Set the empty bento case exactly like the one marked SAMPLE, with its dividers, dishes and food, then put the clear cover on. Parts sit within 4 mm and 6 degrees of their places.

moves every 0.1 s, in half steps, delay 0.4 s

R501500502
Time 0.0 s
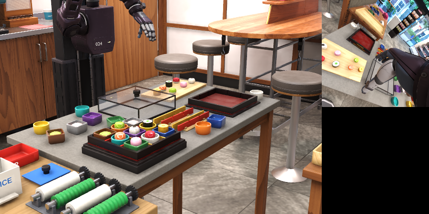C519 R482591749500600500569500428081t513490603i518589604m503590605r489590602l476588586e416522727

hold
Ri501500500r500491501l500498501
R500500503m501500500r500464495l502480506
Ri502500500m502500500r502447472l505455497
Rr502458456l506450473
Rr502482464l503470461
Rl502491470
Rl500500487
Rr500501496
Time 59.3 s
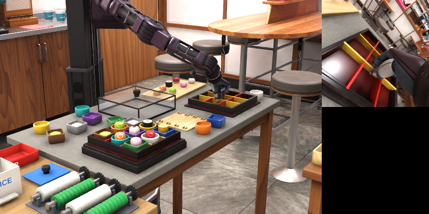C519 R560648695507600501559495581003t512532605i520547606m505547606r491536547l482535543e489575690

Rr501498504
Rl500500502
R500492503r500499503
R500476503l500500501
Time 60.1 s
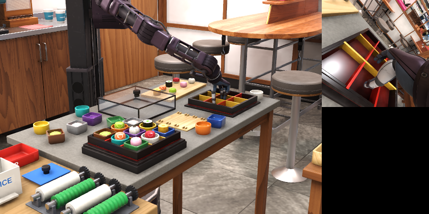C519 R560648695507600501559495581065t512500605i520578605m505578606r492533554l482533548e489575690

R498462501
R500482503500500503500
hold
hold
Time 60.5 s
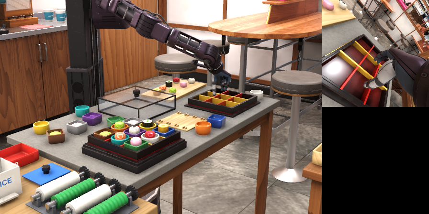C519 R560636695503600500559498580066t512500605i520578605m505578606r492534555l482533549e488567686

hold
B499501493
B498503480
B497506465
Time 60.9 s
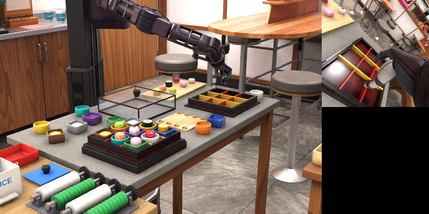C519 R560632695500600500559500580066t512500605i520578605m505578606r492534556l482533550e488564685

B496509453
B495511442
B495512433
B495513428
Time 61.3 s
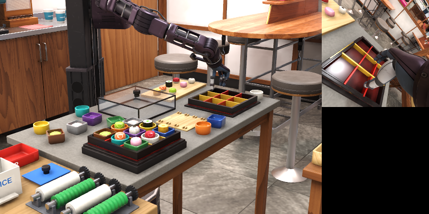C519 R556632691500600500562500578066t512500605i520578605m505578606r492534556l482533550e485564684

B494513427
B494513428
B495512433
B496511443
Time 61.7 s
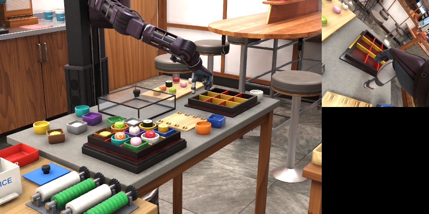C519 R536632675500600500575500566066t512500605i520578605m505578606r492534556l482533550e466564681

B496508454
B497506467
B498503482
hold
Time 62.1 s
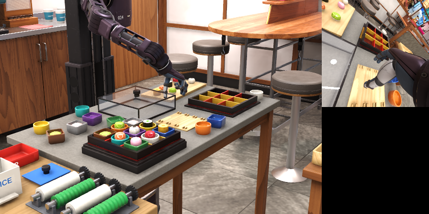C519 R509632662500600500587500549066t512500605i520578605m505578606r492534556l482533550e442564682

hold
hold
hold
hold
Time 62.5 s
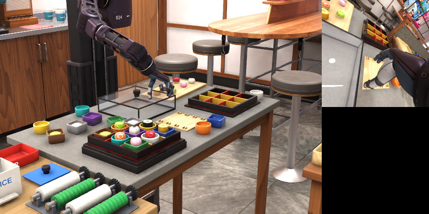C519 R498632658500600500591500541066t512500605i520578605m505578606r492534556l482533550e430564684

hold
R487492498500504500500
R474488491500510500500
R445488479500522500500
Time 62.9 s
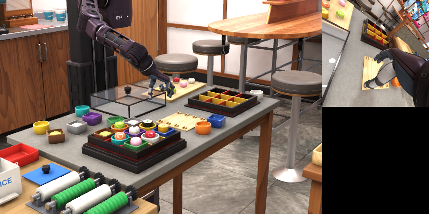C519 R498632658500600500591500542066t512500605i520578605m505578606r492534556l482533550e430564684

R417490469500532500500
R392494458500542500500
R383496454499546498500
R376498449500548500500e401478512
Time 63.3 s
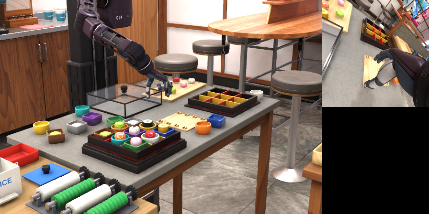C519 R495631657500600500593500537066t512500605i520578605m505578606r492534556l482533550e427563684

R376498449500548500500e412478515
R377498450500548500500e421480519
R376500452500550500500
R376498449500550500500
